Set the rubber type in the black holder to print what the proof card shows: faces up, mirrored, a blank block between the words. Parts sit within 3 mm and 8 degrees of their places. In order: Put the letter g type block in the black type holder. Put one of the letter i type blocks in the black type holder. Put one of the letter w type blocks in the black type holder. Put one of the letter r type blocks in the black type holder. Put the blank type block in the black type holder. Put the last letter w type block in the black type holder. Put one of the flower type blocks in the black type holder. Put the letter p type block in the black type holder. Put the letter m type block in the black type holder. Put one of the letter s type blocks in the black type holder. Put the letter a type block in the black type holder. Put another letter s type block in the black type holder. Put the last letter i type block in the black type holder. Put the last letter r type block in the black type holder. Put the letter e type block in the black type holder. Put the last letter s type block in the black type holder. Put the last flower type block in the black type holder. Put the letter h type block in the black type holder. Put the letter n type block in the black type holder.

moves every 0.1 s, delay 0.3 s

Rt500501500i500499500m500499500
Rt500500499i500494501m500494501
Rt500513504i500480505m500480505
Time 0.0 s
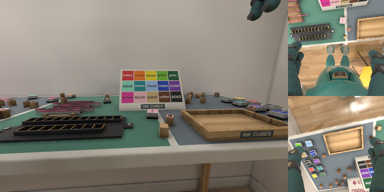C511 R567473293500600500400500510126t500425646i512574647m488574647e628430253 L500450315500600500600500491126t500575645i512426647m488426647e432413294

Rt500530508i500474506m500474506
Rt500530507i500474504m500474504
Rt500522503i500473501m500473501
Rt500512500i500480499m500474499
Rt500509499i500484498m500474497
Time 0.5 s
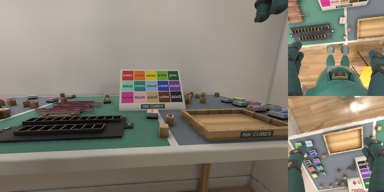C511 R567473293500600500400500510104t500437649i512558651m488558651e628430253 L500450315500600500600500491126t500575645i512426647m488426647e432413294

Rt500510498i500488497m500475495
Rt500512496i500491496m500475492
Rt500513495i500492496m500478491
Rt500512495m500483491
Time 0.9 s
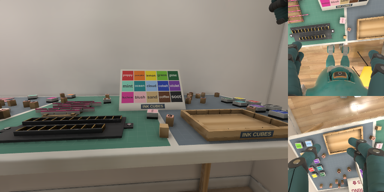C511 R567473293500600500400500510051t500460652i512531651m488526651e628430253 L500450315500600500600500491126t500575645i512426647m488426647e432413294

Ri500498499m500488492
Rm500492493 Lt500499500i500502500m500502500
Rm500494493 Lt500500499i500506501m500506501
Rm500496493 Lt500486504i500521505m500521505
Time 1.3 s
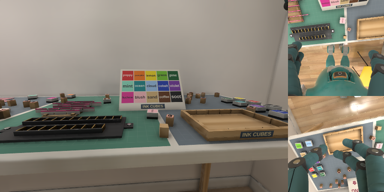C511 R567473293500600500400500510017t500476647i512520647m488499642e628430253 L500450315500600500600500491126t500575645i512426647m488426647e432413294

Rm500496493 Lt500470508i500526506m500526506
Rm500497494 Lt500470507i500526504m500526504
Rm500498496 Lt500477503i500527501m500527501
Lt500487500i500521499m500526499
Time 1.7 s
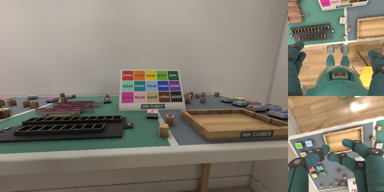C511 R567473293500600500400500510009t500479646i512520647m488490633e628430253 L500450315500600500600500491122t500572646i512433648m488433648e432413294

Lt500490499i500516498m500526497
Rm500500499 Lt500490498i500511497m500525495
Lt500488496i500509496m500525492
Lt500488495i500507496m500522491
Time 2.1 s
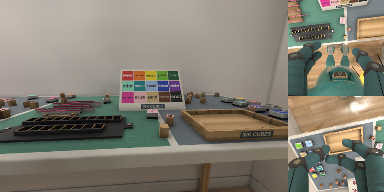C511 R567473293500600500400500510007t500479646i512520647m488487627e628430253 L500450315500600500600500491058t500541653i512466652m488466652e432413294

Lt500489495m500517491
Lm500511492
Lm500508493
Lm500506493 B503498502
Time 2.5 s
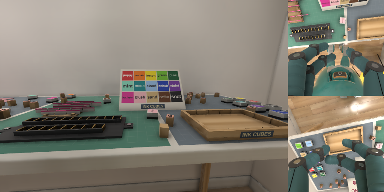C511 R567473293500600500400500510007t500479646i512520647m488487626e628430253 L500450315500600500600500491023t500527649i512478648m488496645e432413294

Lm500505493 B512492508
Lm500504493 B523484516
Lm500503493 B533477522
B540472527
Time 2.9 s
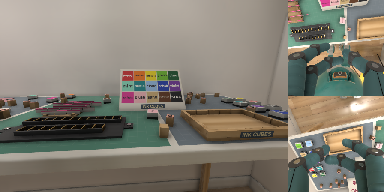C511 R567472293500600500400500510007t500479646i512520647m488487626e628430254 L500450315500600500600500491010t500521646i512480646m488509635e432413294

B544470529
B543470529
B539473526
B532478522
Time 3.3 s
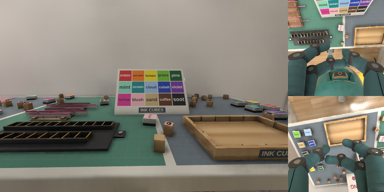C511 R567473293500600500400500510007t500479646i512520647m488487626e628430253 L500450315500600500600500491007t500521646i512480646m488513627e432413294

B523484515
B511492508
hold
hold
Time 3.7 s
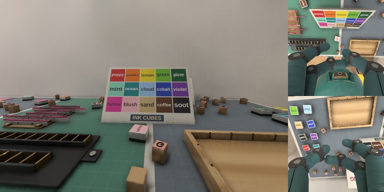C511 R567473293500600499400500510007t500479646i512520647m488487626e627430253 L500450315499600500600501491007t500521646i512480646m488513626e431413294

hold
hold
hold
hold
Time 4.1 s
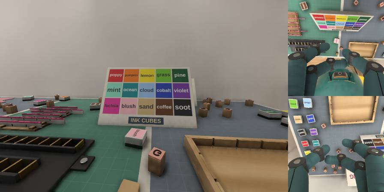C511 R567473293500600499400500510007t500479646i512520647m488487626e628430253 L500450315500600500600500491007t500521646i512480646m488513626e432413294

hold
R504506510500505500500 L501510495500507500500
R510513522500511500500 L502521490500514500500
R514520533500517500500 L503531485500521500500
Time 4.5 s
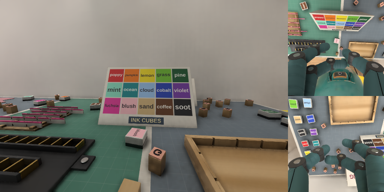C511 R567473293500600500400500510007t500479646i512520647m488487626e628430253 L500450315500600500600500491007t500521646i512480646m488513626e432413294

R517525540500521500500 L504537481500527500500
R519528545500523500500 L504542479500530500500
R520529548501525500500e494507517 L504545477500531500500e496517510
R520530549501525500500e492506518 L504546477500532500500e499517510
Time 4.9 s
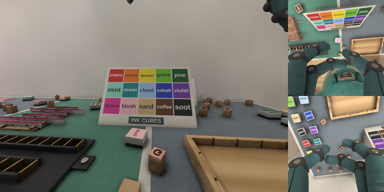C511 R571478301500600499403500524007t500479646i512520647m488487626e628432256 L501458311500600500596500472007t500521646i512480646m488513626e430416296

R520529548501525500500 L505545476500532500500e502519512
R521530549501526500500 L505546476499532500500e505521513
R521529549501526500500 L505545477499532500500
R521526550500526500500 L504545477499533500500
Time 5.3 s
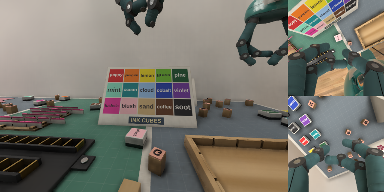C511 R580490321499600499418500557007t500479646i512520647m488487626e625435263 L503477301499600501573501432007t500521646i512480646m488513626e428424301

R520521549500525500500 L504543476500533500500
R517523544501523499500 L504540479500529499500e514521510
R514526536501519499500 L504536483500524499500
R510522527501514500500 L503528487500518500500
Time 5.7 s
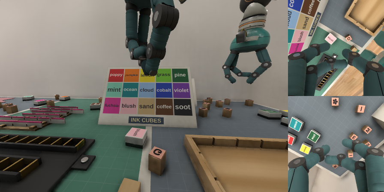C511 R588501339499600499442500581007t500479646i512520647m488487626e619441275 L505494292499600500538500407007t500521646i512480646m488513626e432433307

R507516518501509500500 L501519491500512500500
R503508509501505500500 L501509495500506500500
hold
hold
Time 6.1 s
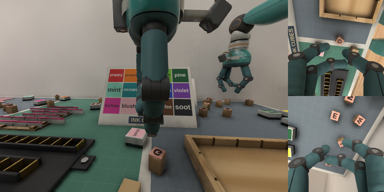C511 R596512358500600499472501596007t500479646i512520647m488487626e610448286 L506512283500600500495500400007t500521646i512480646m488513626e438442310

R500500500 L500500501
hold
hold
R503507502500499500500 L500507499
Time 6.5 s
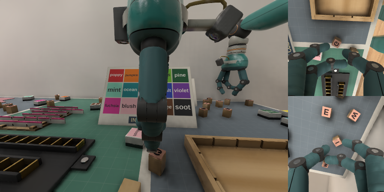C511 R597514360500600500476500597007t500479646i512520647m488487626e608450287 L507514281500600500489500401007t500521646i512480646m488513626e439444311

R505514504e497505503 L500513498
R504517503 L500516499499500500500
R501514501 L500515500
R500512500 L500512500
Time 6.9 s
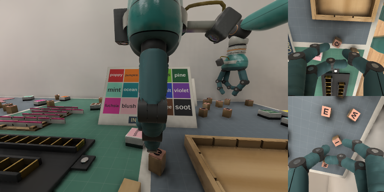C511 R598515361500600500475500597007t500479646i512520647m488487626e608451288 L507516282500600501490501401007t500521646i512480646m488513626e439444311

R499506500 L500507499
R500503500 L500503500
hold
hold
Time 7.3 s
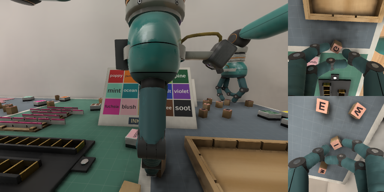C511 R599522361500600500475500597007t500479646i512520647m488487626e607454288 L507522281500600500490500401007t500521646i512480646m488513626e440449312

hold
Lt500493500i500507500
hold
hold
hold
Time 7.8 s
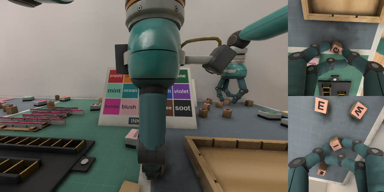C511 R599523361500600500475500597007t500479646i512520647m488487626e607454288 L507523281500600500490500401007t500521646i512480646m488513626e440449312

Lt500497499i500504500
Lt500495498i500506499
Lt500493498i500507499
Lt500491497i500507498
Lt500489496i500508497
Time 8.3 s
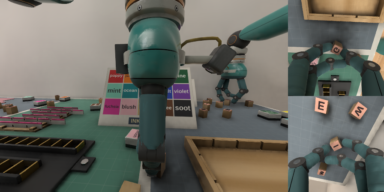C511 R599523361500600500475500597007t500479646i512520647m488487626e607454288 L507523281500600500490500401000t500516646i512485647m488512626e440449312

Lt500489495i500508496
hold
hold
Rt500506500i500493500
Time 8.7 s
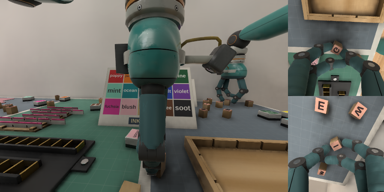C511 R599523361500600500475500597007t500479646i512520647m488487626e607454288 L507523281500600500490500401000t500515646i512486648m488512627e440449312

hold
hold
hold
Rt500504499i500497499
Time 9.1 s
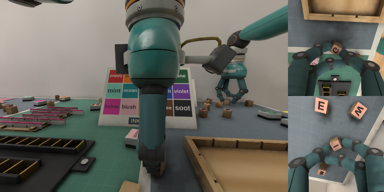C511 R599523361500600500475500597005t500480646i512519647m488487626e607454288 L507523281500600500490500401000t500514645i512485647m488512627e440449312

Rt500506498i500495499
Rt500508497i500494498
Rt500510497i500493498
Rt500511496i500492497
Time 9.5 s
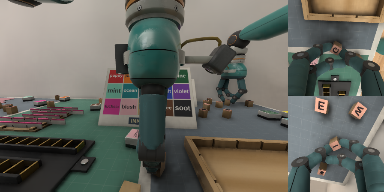C511 R599523361500600500475500597001t500483646i512514647m488488627e608454288 L507523281500600500490500401000t500514645i512485647m488511627e440449312

Rt500511495i500492496
hold
hold
R500485500 L500485500
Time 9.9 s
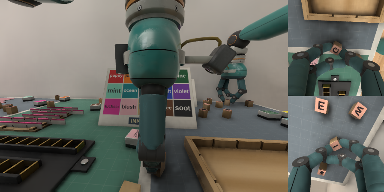C511 R599523361500600500475500597000t500486646i512514647m488488627e607454288 L507523281500600500490500401000t500514645i512485647m488511627e440449312

R498470499 L499470500500499500500
R488466493501502500500 L492470502500490500500e486479493
R476473485500504500500e505479490 L483478505500480500500e477483492
R464473478500506500500 L475483509500471500500e467486490
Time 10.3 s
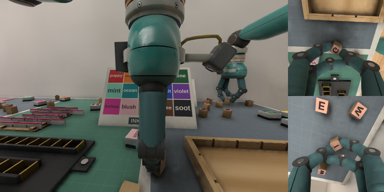C511 R599520361500600500475500597000t500487645i512515647m488489627e607453288 L507521281500600500490500401000t500514645i512485647m488511627e440448312

R454469473500508500500 L470486511500465500500e463487487
R450470470500508500500 L469490511500463500500e462489485
R450470469500508500500 L468492511500462500500
R450470469499509501500 L468494511500462501500
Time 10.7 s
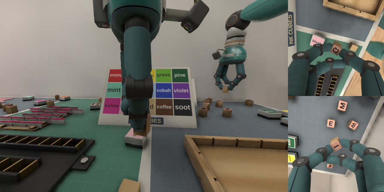C511 R589507356500600501480499598000t500487645i512515647m488489627e609444284 L500509283500600500517500401000t500514645i512485647m488511627e430440309

R450469470499509501500 L469495511500463501500
R451469471500508500500e485478499 L469496511500463500500
R450469470500508500500e482476499 L468496511500462500500
R449472469500509501500e480478500 L468496511500462500500
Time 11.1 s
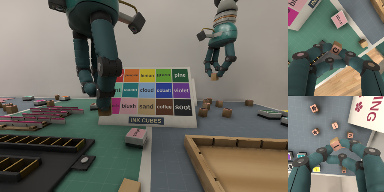C511 R567494343500600501493499600000t500487645i512515647m488489627e609435281 L486506288500600500567500426000t500514645i512485647m488511627e413437302

R448476469500509501500e477479501 L468497511500462501500
R448486468500509501500e474482503 L469498511500463501500
R444495466500509501500e470484505 L469499511500462500500
R443505466500510500500 L468500511500462500500
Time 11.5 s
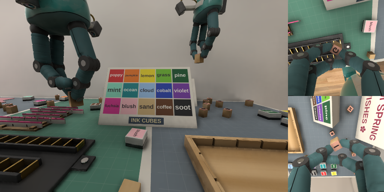C511 R545481330500600502505498600000t500487645i512515647m488489627e601425281 L473504293501600500596499474000t500514645i512485647m488511627e398436292

R445511467500510500500e466498513 L468500511500463500500
R448519468500509501500 L469500512500463500500
R449526469500509501500 L469501512500462500500
R449529469500509501500 L469502511500462501500
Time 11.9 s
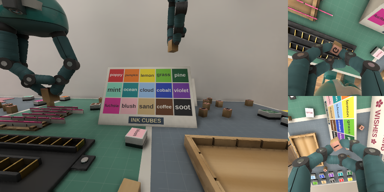C511 R521478316500600502519498598000t500487645i512515647m488489627e588418283 L459503298500600500595500530000t500514645i512485647m488511627e386438281

R449530470500509501500 L468502511500463501500
R450530470500508501500 L469502512500463500500
R450529469500508501500 L469503511500462500500
R449527468500509501500e446514502 L468504511500462500500
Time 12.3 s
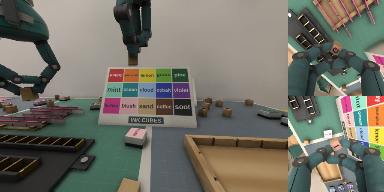C511 R498488302500600503532497595000t500487645i512515647m488489627e570418288 L445504303500600500564500577000t500514645i512485647m488511627e378441270

R450525469500509501500 L469505511500463500500
R454526472500508501500 L471505511500465500500
R461525476501507500500 L475504509500470500500
R471521482500505500500 L481503507500477501500
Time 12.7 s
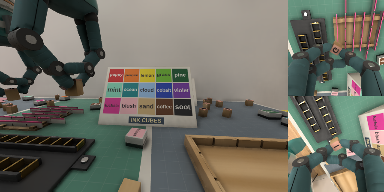C511 R477500289500600503544497590000t500487645i512515647m488489627e548422290 L431505308500600500513500599000t500514645i512485647m488511627e373444261

R481515488500503501500 L487503505500484501500
R491508495500502501500 L494501503500492500500
R497502498
hold
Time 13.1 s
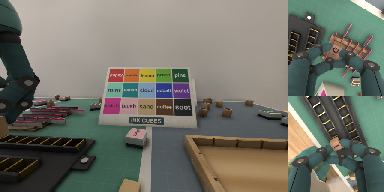C511 R459510279501600504553496585000t500487645i512515647m488489627e528428286 L420507312500600500469500595000t500514645i512485647m488511627e371445256

hold
R501500502501500500500
R501501504
R502501505
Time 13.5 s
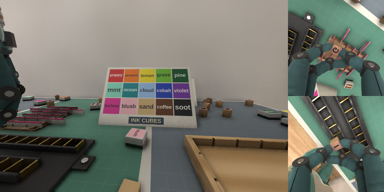C511 R457512277500600504554497584000t500487645i512515647m488489627e525429286 L419507312500600500462500592000t500514645i512485647m488511627e371445255

R502502505
R501504503
R500506501
R500508500
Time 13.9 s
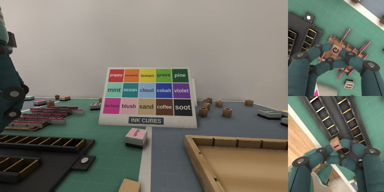C511 R457513279500600505554496584000t500487645i512515647m488489627e526429286 L419507312500600500462500592000t500514645i512485647m488511627e371445255

R500510500
R500510500
R500509500
R500509499
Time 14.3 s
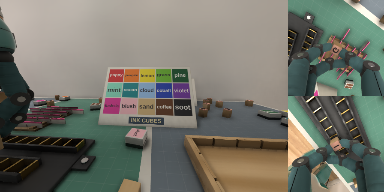C511 R457515280500600505554496584000t500487645i512515647m488489627e526431287 L419507312500600500462500593000t500514645i512485647m488511627e371445255

R500509499e498501499
R500505500
hold
hold
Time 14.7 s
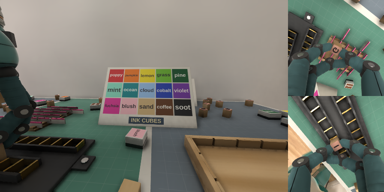C511 R457519280500600505554496584000t500487645i512515647m488489627e525433287 L419507312500600500462500593000t500514645i512485647m488511627e371445255

R500500500t500489500i500506500
Rt500484499i500509500
Rt500482499i500511500
Rt500496500i500504500
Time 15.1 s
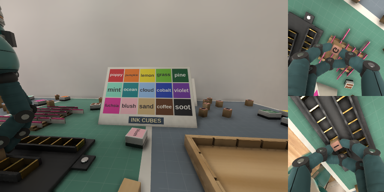C511 R457520280500600505554496584000t500487645i512515647m488489627e524432287 L419507312500600500462500593000t500514645i512485647m488511627e371445255

Rt500505501i500498500
Rt500508501
hold
Rt500503500i500498500
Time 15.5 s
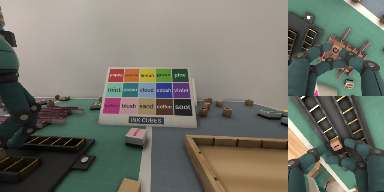C511 R457520280500600505554496584018t500471644i512524647m488487626e524432287 L419507312500600500462500593000t500514645i512485647m488511627e371445255

hold
hold
hold
R500485500 L500500498
R502470502500498500500 L501500497
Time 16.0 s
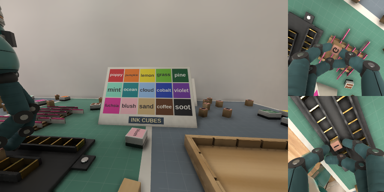C511 R457520280500600505554496584007t500479645i512520646m488487626e524433287 L419507312500600500462500593000t500514645i512485647m488511627e371445255

R512468509500492500500 L501500495
R524474517500484499500 L501500495
R535474527500476498500e540491512 L502500494499500500500
R543472533500470497500e548492512 L503500494
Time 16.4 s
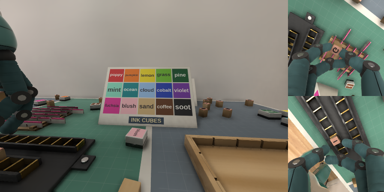C511 R458512280500600505552496585007t500479645i512520646m488487626e526430286 L419507312500600500462500593000t500514645i512485647m488511627e371445255

R548471535500467497500e551495511 L502500493
R549471536501467497500 L502500493
R548469535501467497500 L502500493499500500500
R547469535501467496500 L502501494
